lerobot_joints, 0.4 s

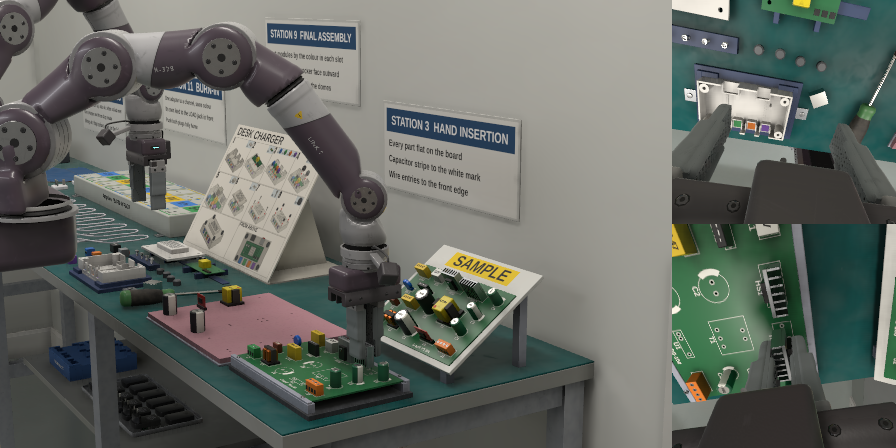R joints 33 51 23 70 0 37 -123, 459 -447 47, 0 0 -100, 100 1 0, 16. L joints 16 28 13 109 0 30 -16, 418 290 155, 0 0 -100, 0 -100 0, 94. Torso joints 765. Base. Camera -356 -1762 555, 49 84 -21, 86 -51 -1
{"right_j1.pos": 32.9, "right_j2.pos": 50.7, "right_j3.pos": 23.0, "right_j4.pos": 69.7, "right_j5.pos": -0.2, "right_j6.pos": 36.6, "right_j7.pos": -123.0, "right_grip.pos": 17, "left_j1.pos": 15.9, "left_j2.pos": 27.5, "left_j3.pos": 13.2, "left_j4.pos": 108.8, "left_j5.pos": 0.0, "left_j6.pos": 30.5, "left_j7.pos": -16.0, "left_grip.pos": 100, "t1.pos": 764.6, "forward.pos": 0.0, "left.pos": 0.0, "turn_left.pos": 0.0}

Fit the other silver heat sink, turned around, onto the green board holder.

{"right_j1.pos": 33.1, "right_j2.pos": 51.0, "right_j3.pos": 23.2, "right_j4.pos": 69.7, "right_j5.pos": 0.5, "right_j6.pos": 35.9, "right_j7.pos": -123.7, "right_grip.pos": 11, "left_j1.pos": 15.9, "left_j2.pos": 27.5, "left_j3.pos": 13.1, "left_j4.pos": 108.8, "left_j5.pos": 0.0, "left_j6.pos": 30.5, "left_j7.pos": -15.9, "left_grip.pos": 100, "t1.pos": 764.6, "forward.pos": -0.1, "left.pos": 0.0, "turn_left.pos": 0.0}
